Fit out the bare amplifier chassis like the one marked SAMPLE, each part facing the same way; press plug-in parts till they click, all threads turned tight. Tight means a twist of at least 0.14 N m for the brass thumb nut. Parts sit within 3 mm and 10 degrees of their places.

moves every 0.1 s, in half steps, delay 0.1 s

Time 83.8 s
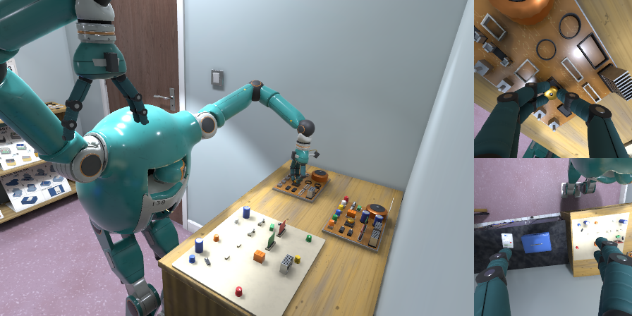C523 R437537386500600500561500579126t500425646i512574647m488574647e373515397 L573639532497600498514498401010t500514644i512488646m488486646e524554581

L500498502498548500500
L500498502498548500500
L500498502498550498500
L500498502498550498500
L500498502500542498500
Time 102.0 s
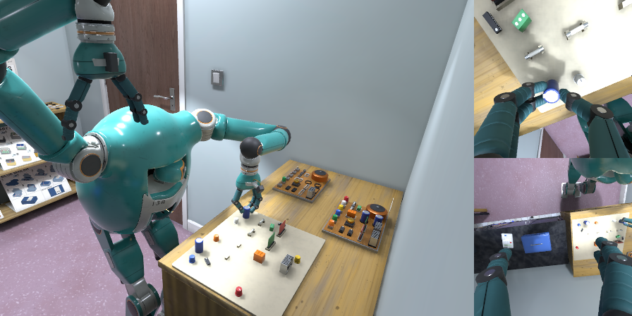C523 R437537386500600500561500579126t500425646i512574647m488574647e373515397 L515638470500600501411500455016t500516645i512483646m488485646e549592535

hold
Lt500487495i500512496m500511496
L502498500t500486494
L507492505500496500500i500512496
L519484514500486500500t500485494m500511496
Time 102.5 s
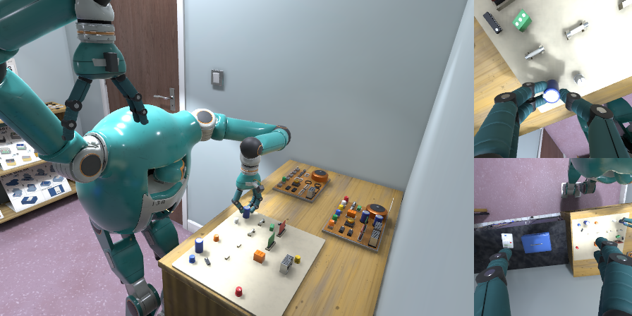C523 R437537386500600500561500579126t500425646i512574647m488574647e373515397 L515638470500600501411500455015t500516645i512483646m488485646e549591535

L539480529500472500500i500513495
L559482545500456500500m500512496
L582486562500440500500t500484493
L598488574500430500500i500514495
L606490578502424500500
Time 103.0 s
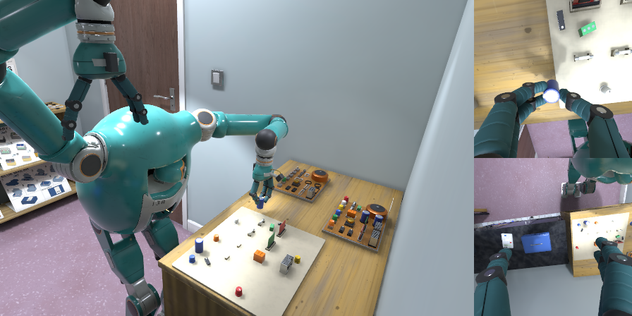C523 R437537386500600500561500579126t500425646i512574647m488574647e373515397 L531634482499600501435500424015t500516645i512484646m488485646e547584551

L608492579502422500500t500483493m500513495e458438582
L608492579502424500500
L606490578500424500500t500483492i500515494
L606492578500422500500
L606490578502422498500
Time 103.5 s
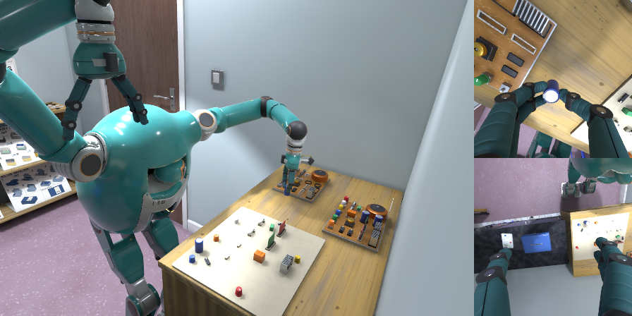C523 R437537386500600500561500579126t500425646i512574647m488574647e373514397 L560631503498600500503501400015t500516645i512484646m488485646e536569572

L606492578504424498500
L604492578502426498500
L595496571502432500500
L582500562502440500500
L563506545502452498500
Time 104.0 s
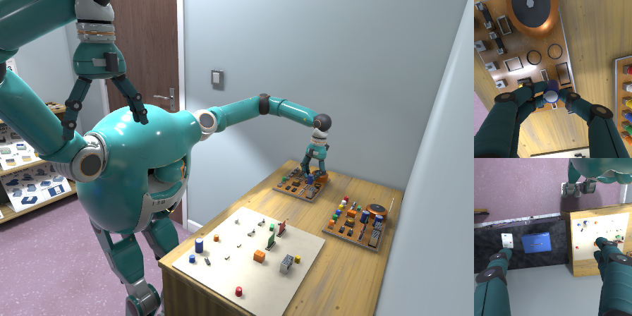C523 R437537386500600500561500579126t500425646i512574647m488574647e373514397 L587629524497600501566502425015t500516645i512484646m488485646e534567574

L548508536502464498500
L532512522502478498500
L519514512502488498500
L509512505500494500500
L504508502500498500500
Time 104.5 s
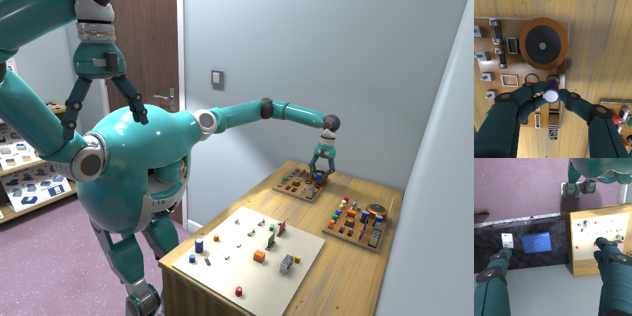C523 R437537386500600500561500579126t500425646i512574647m488574647e373514397 L597632531498600501583503444015t500516645i512484646m488485646e536571572

L500504500
hold
hold
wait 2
L500504500500498500500
L498508500502496498500
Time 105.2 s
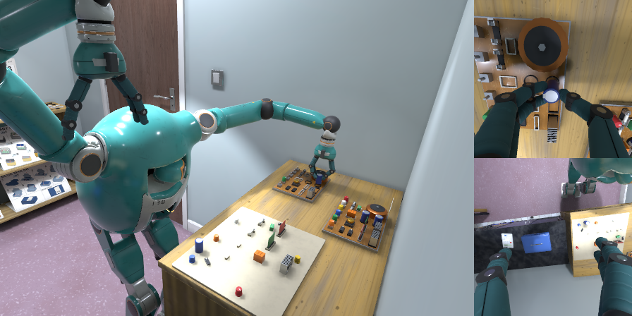C523 R437537386500600500561500579126t500425646i512574647m488574647e373514397 L597633531498600501583503444015t500516645i512484646m488485646e537572572

L498510500
L500508500
L500508500
L500508500
L500506500
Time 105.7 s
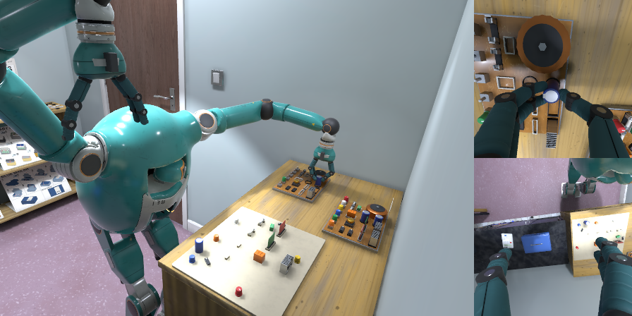C523 R437537386500600500561500579126t500425646i512574647m488574647e373514397 L597635531498600502584503446015t500516645i512484646m488485646e536572572

L500506500
L500508500
L500510500
L500514500
L500518500
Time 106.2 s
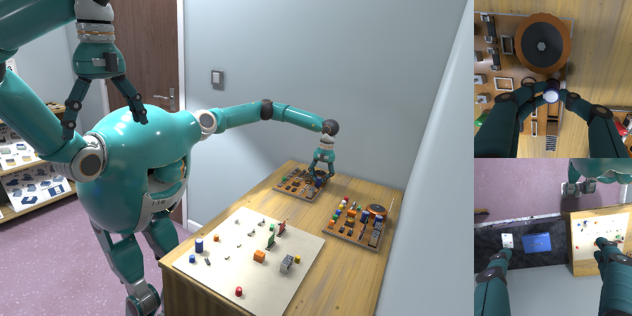C523 R437537386500600500561500579126t500425646i512574647m488574647e373514397 L597636531499600502584502446015t500516644i512484646m488485646e537573572

L500522500
L500526500
hold
hold
L500516500t500487495i500511497m500510497
L500510500t500496499i500504499m500504499
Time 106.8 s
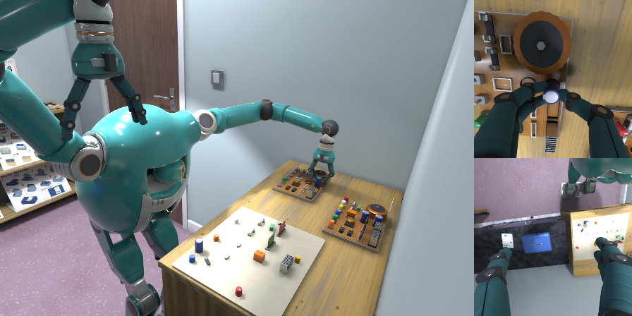C523 R437537385500600500561500579126t500425646i512574647m488574647e373514397 L597637531499600502584502446014t500516644i512484646m488485646e537573572

L500504500t500501500i500499500m500499500
L500500500t500502500i500498500m500498500
L500500500t500503500i500497500m500497500
Lt500503500i500497500m500497500
Li500497500m500497500
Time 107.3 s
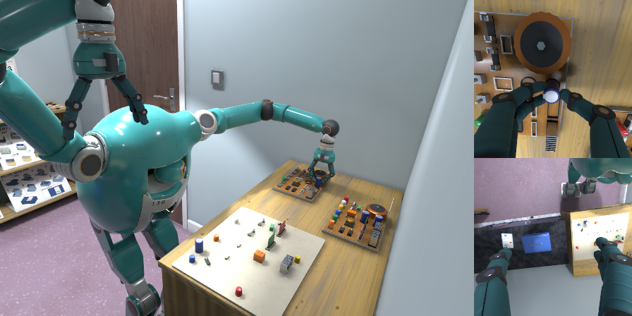C523 R437537386500600500561500579126t500425646i512574647m488574647e373514397 L597636531498600502584503446020t500519644i512481646m488483646e537573572

Li500498500
L500496500t500502500m500497500
L500486500i500499500
L496470496500502500500t500501501i500500501m500499501
L486452482500508500500
L470444464500518500500
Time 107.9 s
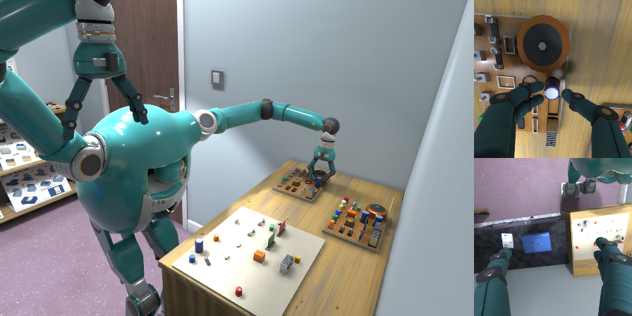C523 R437537386500600500561500579126t500425646i512574647m488574647e373514397 L597634531498600502584503446026t500522644i512478646m488479646e536572572

L447456432498532500500
L428476405498546502500
L417494394500552502500e515508478
L416506392498554500500t500501500e524516468
L416510392498554502500e527526459
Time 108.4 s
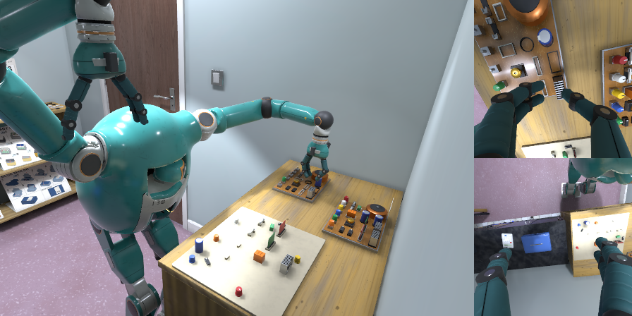C523 R437537386500600500561500579126t500425646i512574647m488574647e373514397 L582624511499600502561502421026t500522645i512479647m488479647e538570570

L416512392498552502500
L418508390498552500500
L416510392500552502500
L416510392498552502500
L417512394498552500500
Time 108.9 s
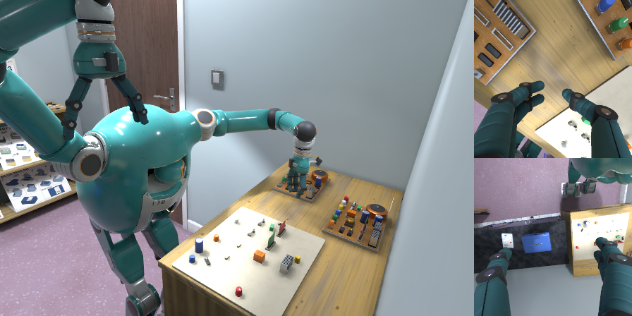C523 R437537386500600500561500579126t500425646i512574647m488574647e373514397 L559627482499600502515502401027t500523645i512479647m488479647e546579553

L424512405498548500500
L435516418500540500500
L451522436500530500500
L465524454498522500500
L479524473498514502500
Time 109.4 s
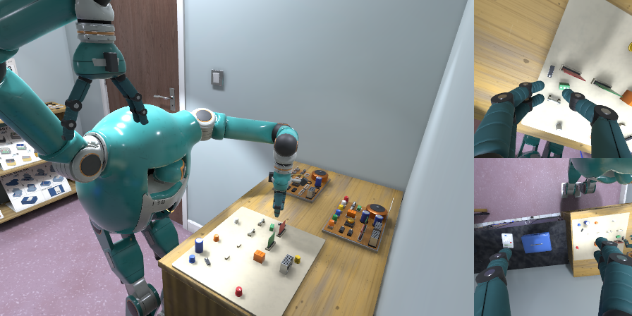C523 R437537386500600500561500579126t500425646i512574647m488574647e373514397 L540631458500600501475501403027t500523645i512479647m488479647e550588529

L487522486500508502500
L495516493
L498508498
L500504500
hold
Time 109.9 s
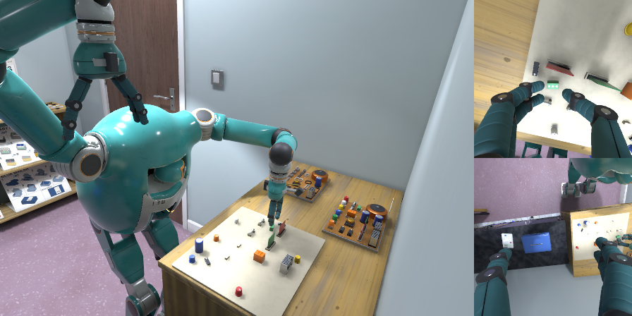C523 R437537386500600500561500579126t500425646i512574647m488574647e373514397 L537636453500600501468501405027t500523645i512479647m488479647e549591525

hold
hold
hold
L500510500500498500500
L500518500498496498500
L500522500
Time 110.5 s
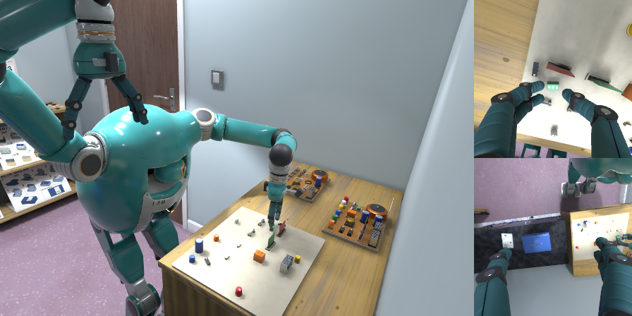C523 R437537386500600500561500579126t500425646i512574647m488574647e373514397 L537637453500600501469500405027t500523645i512479647m488479647e549591525

L500522500500496500500
L500520500
L500514500
L500510500
L500506500t500496500i500505500m500505500
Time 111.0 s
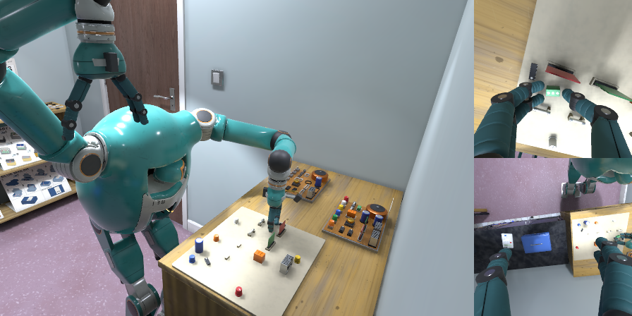C523 R437537386500600500561500579126t500425646i512574647m488574647e373514397 L537642454500600500471500404027t500523645i512479647m488479647e549594526

Lt500495500i500506500m500506500
Lt500495500
Lt500498499i500503499m500502499
Lt500496498i500505498m500504498
hold
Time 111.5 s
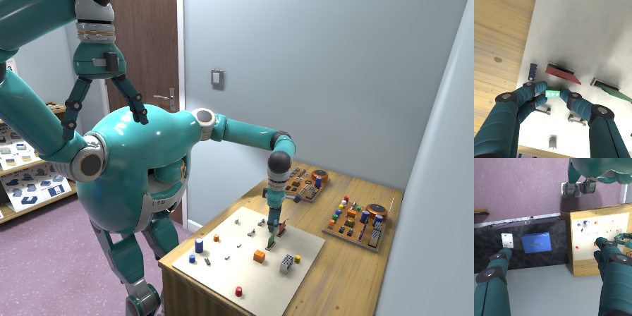C523 R437537386500600500561500579126t500425646i512574647m488574647e373514397 L537643454500600500471500404018t500519645i512484647m488484647e549594526

Lt500496499i500503499m500503499
hold
hold
L502492502i500503499m500501500
L505484509
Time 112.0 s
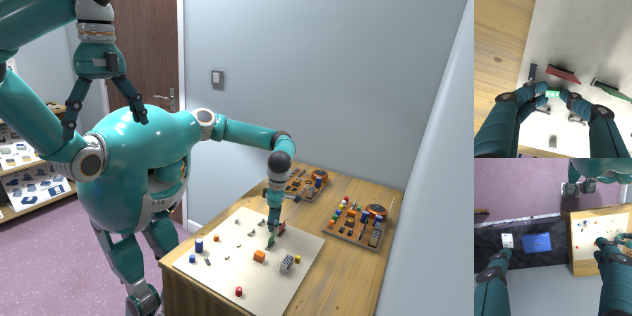C523 R437537386500600500561500579126t500425646i512574647m488574647e373514397 L537643454500600500471500404016t500518645i512484646m488485646e549594526

L512480521500502500500
L518478538500504500500
L530480558500504500500
L538484573500506500500
L546488588500508500500
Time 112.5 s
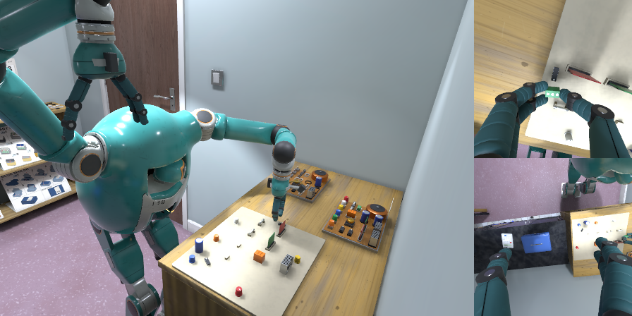C523 R437537386500600500561500579126t500425646i512574647m488574647e373514397 L542637464500600500468500405016t500518645i512484646m488485646e549590535

L553490601500508500500e478454604
L556490609500508500500
L558490611500510500500
L560492611502510500500
L560492611502508500500
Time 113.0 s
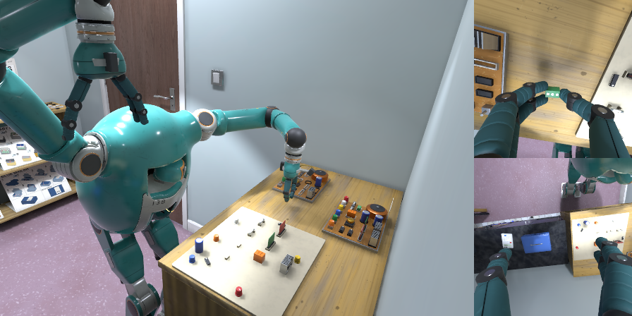C523 R437537386500600500561500579126t500425646i512574647m488574647e373514397 L557634492500600500460500408016t500518645i512484646m488485646e542578562

L558490611500508500500
L558490611500510498500
L558490611500510498500
L558492611502510500500
L558492611502510500500
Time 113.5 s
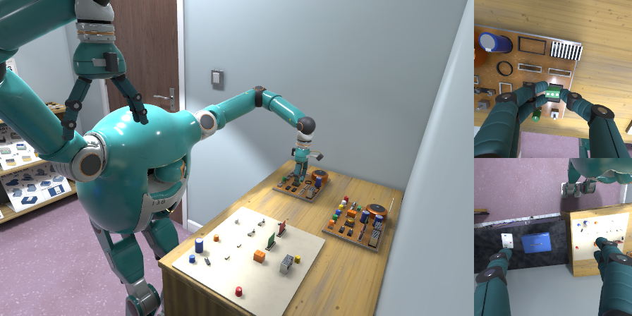C523 R437537386500600500561500579126t500425646i512574647m488574647e373514397 L572632522500600500453500412016t500518645i512484646m488485646e528560579

L558492609500510498500
L553494601500508498500
L544500588502508500500
L534506568502506500500
L526510551500504500500
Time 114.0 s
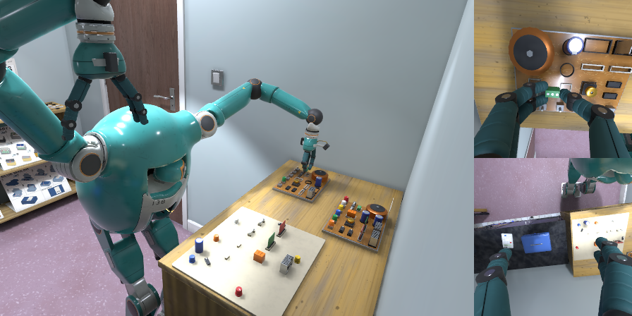C523 R437537386500600500561500579126t500425646i512574647m488574647e373514397 L586630549500600500446500416016t500518645i512484646m488485646e522552582

L516512534
L510514519502502498500
L505512509
L502508502
L500504500500500500500
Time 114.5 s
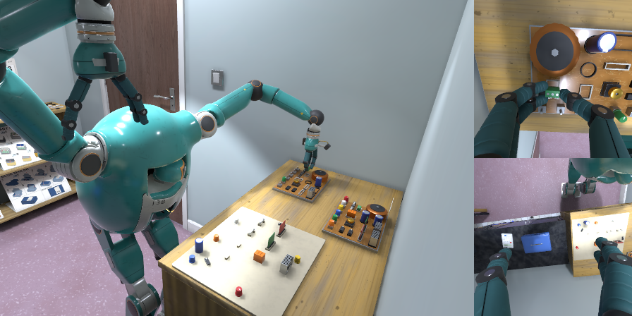C523 R437537386500600500561500579126t500425646i512574647m488574647e373514397 L590633556501600501444501417016t500518645i512484646m488485646e523554582

hold
hold
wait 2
L500508500500498502500
L500518500500496502500
L500522500500496502500
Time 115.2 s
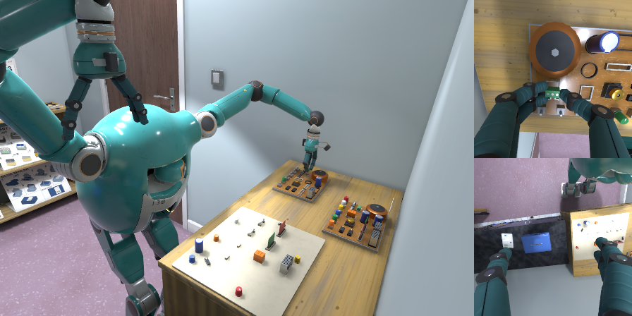C523 R437537386500600500561500579126t500425646i512574647m488574647e373514397 L590635556500600500445500416016t500518645i512484646m488485646e523554581

L500520500500496500500
L500514498
L500510498
L500506500
L500506500
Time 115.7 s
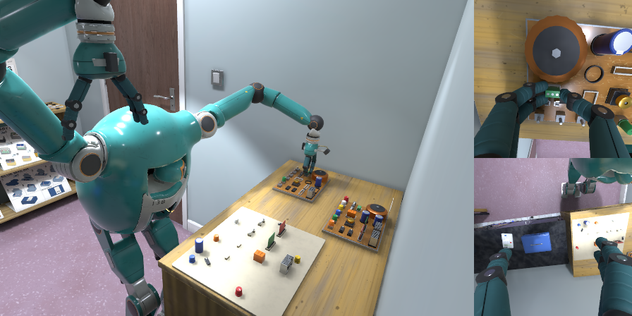C523 R437537386500600500561500579126t500425646i512574647m488574647e373514397 L590639556500600500447500415016t500518645i512484646m488485646e525556581

hold
L500502500
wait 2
Lt500498500i500502500
Lt500499500i500501500m500500501
Lt500502500i500498500m500498500
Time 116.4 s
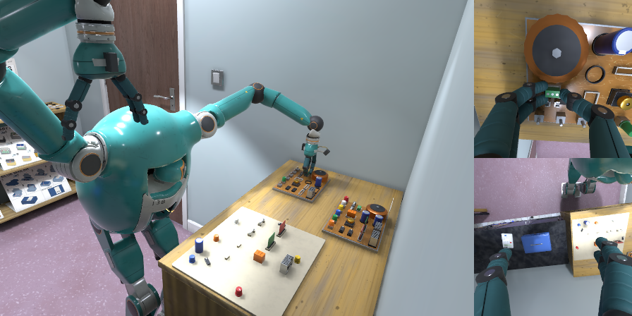C523 R437537386500600500561500579126t500425646i512574647m488574647e373514397 L590640556500600500447500415016t500518645i512484647m488485646e525557581

Lt500503500i500497500m500497500
hold
Lm500497500
Lt500500499m500497501
Lt500499500m500497501
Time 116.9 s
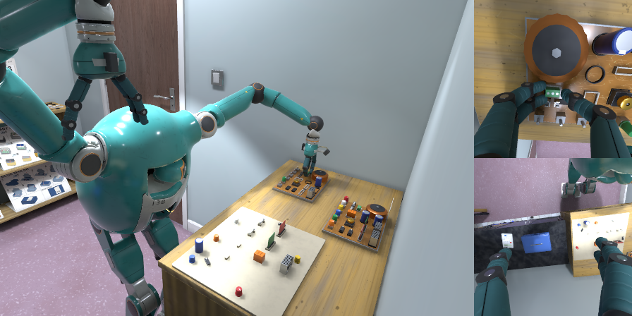C523 R437537386500600500561500579126t500425646i512574647m488574647e373514397 L590640556500600500447500415021t500521645i512481647m488484645e525557581

Li500499500m500497501
L500498500t500501500
L500490500t500501500
L500478500i500499500
L505476507m500499500
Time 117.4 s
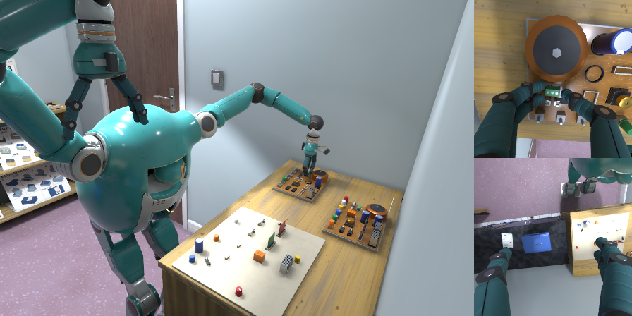C523 R437537386500600500561500579126t500425646i512574647m488574647e373514397 L590639556500600500447500415023t500521645i512480647m488480647e525556581

L512484517
L515494524
L514502522
L508506515
L503508506
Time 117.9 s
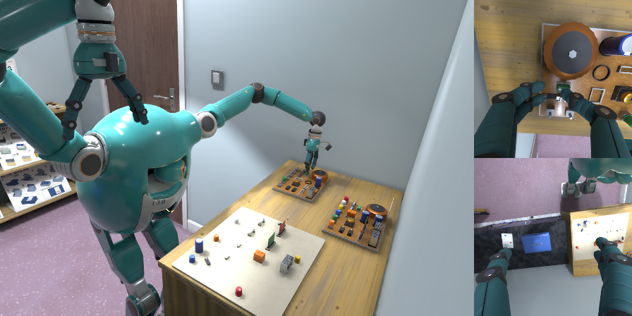C523 R437537386500600500561500579126t500425646i512574647m488574647e373514397 L593636560500600500447500415024t500521645i512480647m488480647e525556581

L502508502
L500510500
L500512500t500501501
L500516502t500501501
L500520502
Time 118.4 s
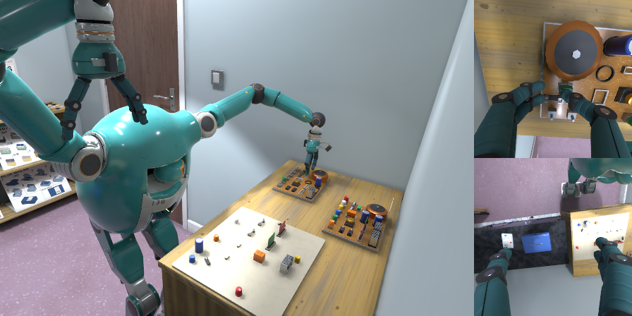C523 R437537386500600500561500579126t500425646i512574647m488574647e373514397 L593637560500600500447500415024t500520645i512480647m488480647e525557581

L500524502
L500526502t500502502
Lt500503502
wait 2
L500500500t500504503
L499476494504502500500
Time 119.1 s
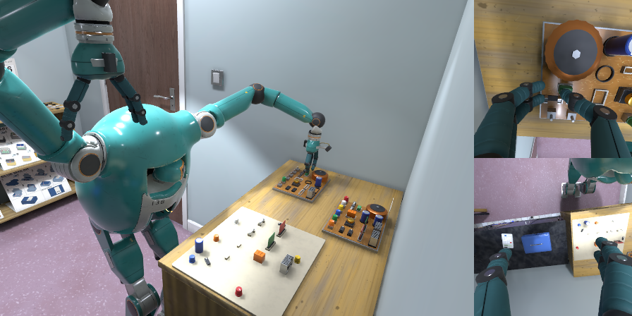C523 R437537385500600500561500579126t500425646i512574647m488574647e373514397 L593637560500600499447499415023t500520644i512480647m488480647e525558581

L491454471502510500500t500504502
L480446443500518498500t500500499i500499499m500499500
L468462410500526498500i500499500
L461482385500534500500i500499500
L458496372500538500500
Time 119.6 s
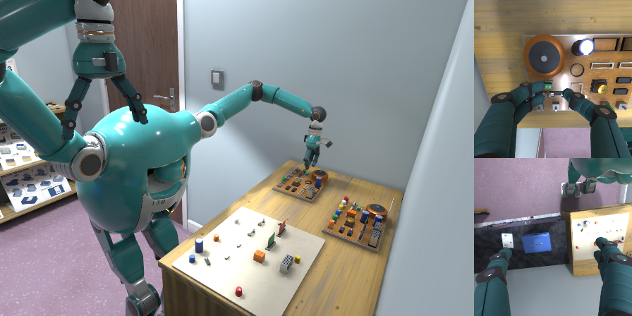C523 R437537386500600500561500579126t500425646i512574647m488574647e373514397 L589628549500600500437500423027t500523646i512479646m488479647e524554581

L458500370500538500500
L458500370500538500500e546554467
L456502372500538500500
L456502370500540500500
L456504372500540502500
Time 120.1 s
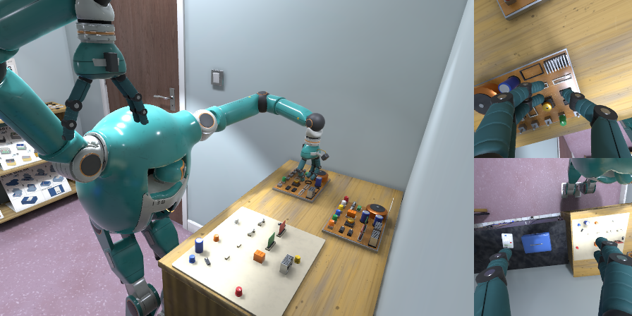C523 R437537386500600500561500579126t500425646i512574647m488574647e373514397 L577628514501600501413501450027t500523646i512479647m488479647e534567574

L458502372500538502500
L456502372500538500500
L456502372500538500500
L456502372500538500500
L456502372500538500500
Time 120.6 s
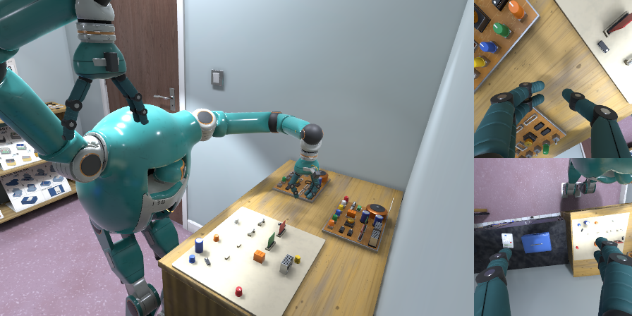C523 R437537386500600500561500579126t500425646i512574647m488574647e373514397 L566628479501600501401501485027t500523646i512479647m488479647e547582549

L456502372500538500500e512512381
L456502374500538500500e503490382
L456502374498538500500e495486383
L456502374498538500500
L458502374500538500500
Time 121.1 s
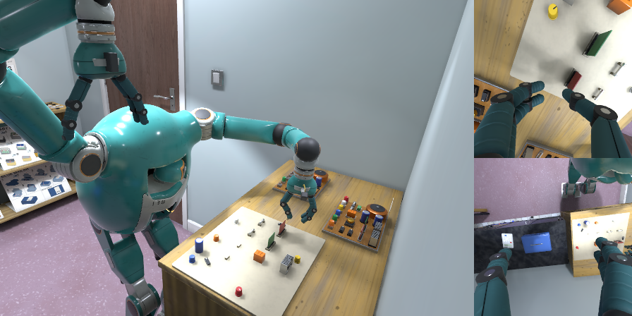C523 R437537386500600500561501579126t500425646i512574647m488574647e373514397 L554629444500600501402500521027t500523646i512479647m488479647e550584516

L461502387500536498500
L465504401498530498500
L475506423498524500500
L481510441498518500500
L486510460498512500500
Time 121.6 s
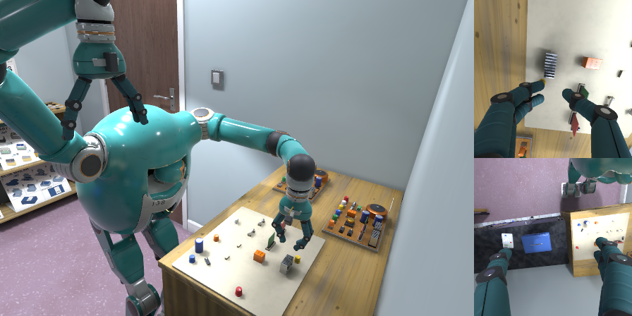C523 R437537386500600500561500579126t500425646i512574647m488574647e373515397 L544630415501600502413500550027t500523646i512479647m488479647e540582488

L491510475500508500500
L495510487
L499508494
L500504498498500500500
hold
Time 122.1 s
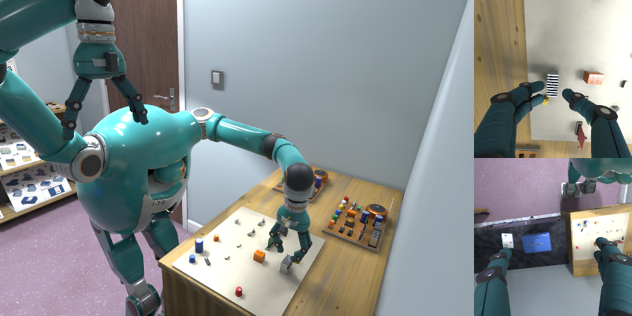C523 R437537386500600500561500579126t500425646i512574647m488574647e373515397 L542632409501600501417500555027t500523646i512479647m488479647e537583482

hold
hold
hold
L502508500
L502518500
L502524500500500502500
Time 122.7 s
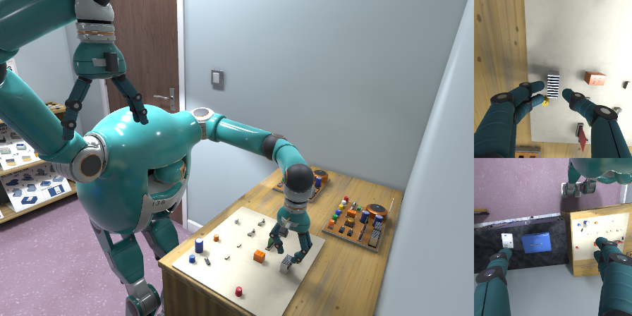C523 R437537386500600500561500579126t500425646i512574647m488574647e373515397 L542633409501600501417500555027t500523646i512479647m488479647e537583482

L500524498
L500518498
L500514500
L502510500
L502506500t500495500i500505500m500504500
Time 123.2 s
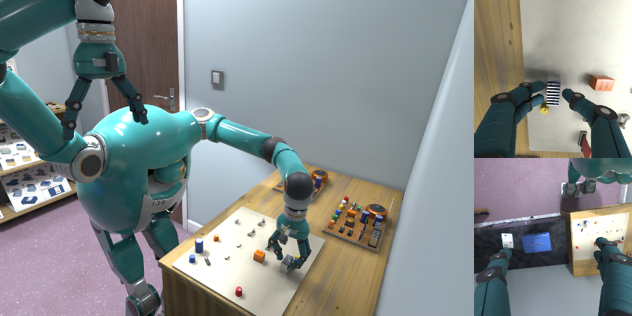C523 R437537386500600500561500579126t500425646i512574647m488574647e373515397 L542639409500600501417500555027t500523646i512479647m488479647e537586482

L500502500t500494500m500505500
Li500505500m500505500
Lt500494500i500506500m500505500
Lt500499500i500506500m500505500
Lt500497499i500502499m500502499
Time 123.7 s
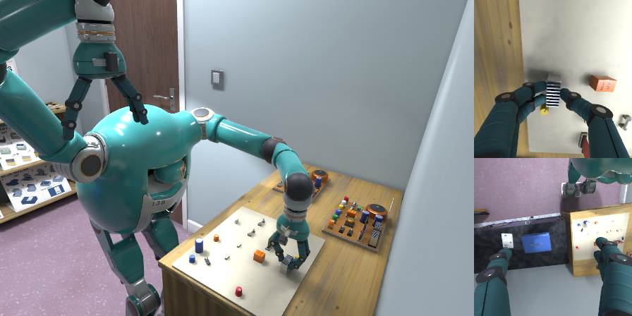C523 R437537386500600500561500579126t500425646i512574647m488574647e373515397 L542639409500600500417500555017t500518646i512484647m488483647e537587482

Lt500492497i500505498m500505498
Lt500486494i500508496m500507496
Lt500485494i500510496m500509497
Lm500510496
Li500511496m500510497
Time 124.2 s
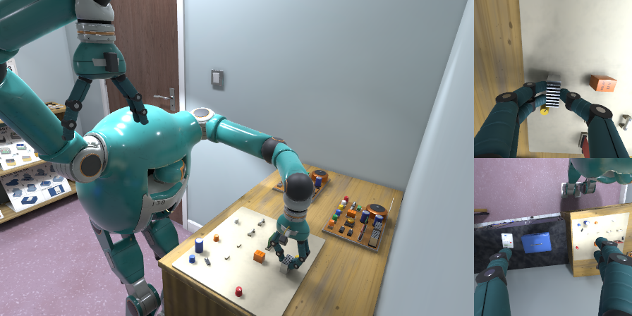C523 R437537386500600500561500579126t500425646i512574647m488574647e373515397 L542639409500600501417500555015t500517645i512485647m488484646e537587482

hold
hold
L502486502
L503472508500494500500
L509458523498480500500
L519454544500464500500
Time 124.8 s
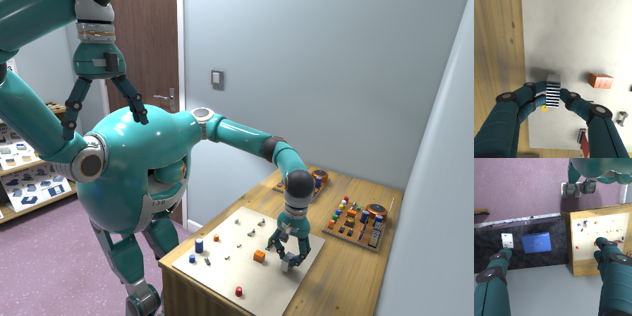C523 R437537386500600500561500579126t500425646i512574647m488574647e373515397 L543636409500600501416500554015t500516645i512485647m488484646e537585483

L532460574500442502500
L541472595500424502500
L548484606500416502500
L548490606500412502500
L546494608502412502500
